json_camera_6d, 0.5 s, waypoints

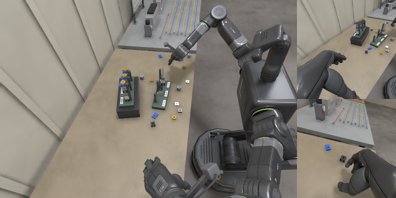R 159 -270 1218, -31 47 82, 37 -74 56, 27, tips 15 17 124, 15 76 125, 6 44 74, -10 40 64, -21 39 60. L 66 220 508, 35 30 89, 76 46 -46, 96, tips 15 12 123, 21 -106 124, 4 -106 125, -13 -107 122, -28 -104 102. Base. Camera 871, -8 -63 -77
{"right": {"position": [0.159, -0.270, 1.218], "rotation": [-0.873, -0.485, -0.055, 0.374, -0.736, 0.565], "gripper": 0.027, "thumb": [0.015, 0.017, 0.124], "index": [0.015, 0.076, 0.125], "middle": [0.006, 0.044, 0.074], "ring": [-0.010, 0.040, 0.064], "little": [-0.021, 0.039, 0.060]}, "left": {"position": [0.066, 0.220, 0.508], "rotation": [0.547, -0.834, 0.072, 0.762, 0.459, -0.456], "gripper": 0.096, "thumb": [0.015, 0.012, 0.123], "index": [0.021, -0.106, 0.124], "middle": [0.004, -0.106, 0.125], "ring": [-0.013, -0.107, 0.122], "little": [-0.028, -0.104, 0.102]}, "base": [0.000, 0.000, 0.000]}

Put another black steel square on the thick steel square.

{"right": {"position": [0.171, -0.317, 1.295], "rotation": [-0.844, -0.537, -0.018, 0.443, -0.715, 0.541], "gripper": 0.027, "thumb": [0.015, 0.017, 0.124], "index": [0.015, 0.076, 0.126], "middle": [0.006, 0.044, 0.074], "ring": [-0.010, 0.040, 0.065], "little": [-0.021, 0.039, 0.060]}, "left": {"position": [0.066, 0.219, 0.509], "rotation": [0.543, -0.835, 0.086, 0.767, 0.452, -0.455], "gripper": 0.096, "thumb": [0.015, 0.012, 0.123], "index": [0.021, -0.106, 0.124], "middle": [0.004, -0.106, 0.125], "ring": [-0.013, -0.107, 0.122], "little": [-0.028, -0.104, 0.102]}, "base": [0.000, 0.000, 0.000]}
